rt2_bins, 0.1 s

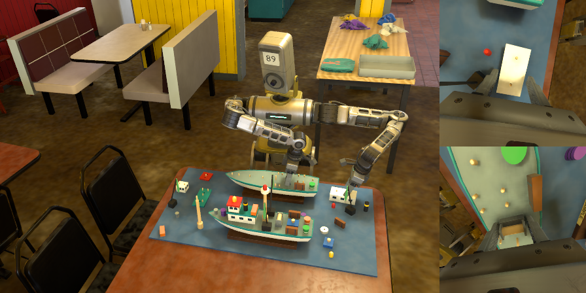R 302 77 103, 0 -17 -99, 100 0 0, 56. L 284 333 68, -4 -34 -94, -99 10 0, 61. Base. Camera 1723 229 1212, -80 -26 -55, -27 96 -6

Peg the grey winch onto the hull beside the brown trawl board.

0 128 128 128 128 128 128 110 128 126 121 126 127 128 83 128 128 128
